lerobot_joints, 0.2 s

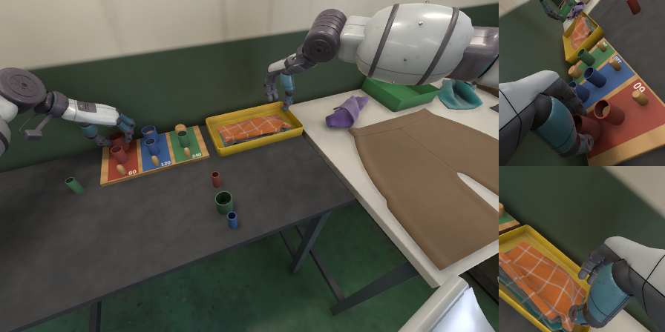R joints 113 79 -85 110 66 -57 37, 718 -461 128, 0 0 -100, 100 0 0, 52, tips 21 22 153, 30 94 154, 6 94 154. L joints 106 30 -76 71 102 -60 -67, 893 48 60, 25 -3 -97, 7 100 -2, 36, tips 21 -30 153, 29 -84 154, 6 -87 155. Torso joints 383. Head -32 49. Camera 219 -41 530, 56 -35 -75, -52 -85 0
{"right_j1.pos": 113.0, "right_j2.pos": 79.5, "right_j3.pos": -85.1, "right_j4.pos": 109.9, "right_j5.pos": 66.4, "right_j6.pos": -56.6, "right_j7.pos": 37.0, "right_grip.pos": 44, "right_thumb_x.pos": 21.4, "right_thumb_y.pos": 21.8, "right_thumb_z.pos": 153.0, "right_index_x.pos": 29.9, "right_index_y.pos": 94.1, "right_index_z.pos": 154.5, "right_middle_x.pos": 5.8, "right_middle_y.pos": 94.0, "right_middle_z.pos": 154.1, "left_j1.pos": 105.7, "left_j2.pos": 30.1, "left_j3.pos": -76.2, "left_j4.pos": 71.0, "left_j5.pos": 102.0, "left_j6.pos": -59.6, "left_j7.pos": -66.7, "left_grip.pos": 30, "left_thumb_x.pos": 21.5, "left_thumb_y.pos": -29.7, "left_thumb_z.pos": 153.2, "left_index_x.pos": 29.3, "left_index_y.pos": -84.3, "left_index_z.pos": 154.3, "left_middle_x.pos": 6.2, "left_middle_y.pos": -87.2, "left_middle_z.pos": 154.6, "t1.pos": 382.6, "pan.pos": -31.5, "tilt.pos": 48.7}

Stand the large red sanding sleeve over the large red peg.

{"right_j1.pos": 113.0, "right_j2.pos": 79.5, "right_j3.pos": -85.1, "right_j4.pos": 109.9, "right_j5.pos": 66.4, "right_j6.pos": -56.6, "right_j7.pos": 37.0, "right_grip.pos": 44, "right_thumb_x.pos": 21.3, "right_thumb_y.pos": 22.1, "right_thumb_z.pos": 153.0, "right_index_x.pos": 29.9, "right_index_y.pos": 93.7, "right_index_z.pos": 154.4, "right_middle_x.pos": 5.9, "right_middle_y.pos": 93.5, "right_middle_z.pos": 154.1, "left_j1.pos": 105.6, "left_j2.pos": 30.1, "left_j3.pos": -76.2, "left_j4.pos": 71.1, "left_j5.pos": 101.9, "left_j6.pos": -59.5, "left_j7.pos": -66.8, "left_grip.pos": 18, "left_thumb_x.pos": 21.6, "left_thumb_y.pos": -37.3, "left_thumb_z.pos": 151.6, "left_index_x.pos": 29.9, "left_index_y.pos": -81.2, "left_index_z.pos": 153.9, "left_middle_x.pos": 6.5, "left_middle_y.pos": -83.5, "left_middle_z.pos": 153.6, "t1.pos": 382.6, "pan.pos": -31.5, "tilt.pos": 48.7}
